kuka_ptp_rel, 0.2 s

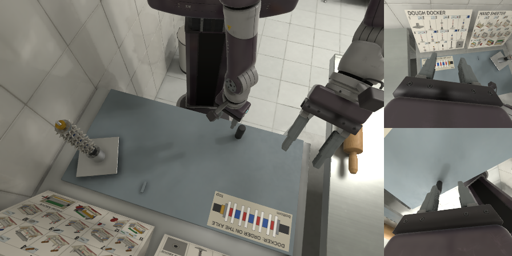R joints -38 44 51 69 -1 17 -104, 358 42 179, 0 -1 -100, -59 -81 1, 47. L joints 6 9 50 87 102 26 48, 560 143 438, 63 -37 -68, -52 -85 -2, 53. Torso joints 921. Base. Camera 708 -70 849, -42 -1 -91, -3 100 1

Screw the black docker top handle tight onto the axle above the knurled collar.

R: PTP_REL {A1 -4.70, A2 5.83, A3 -2.92, A4 -4.97, A5 -0.17, A6 1.85, A7 -15.80}
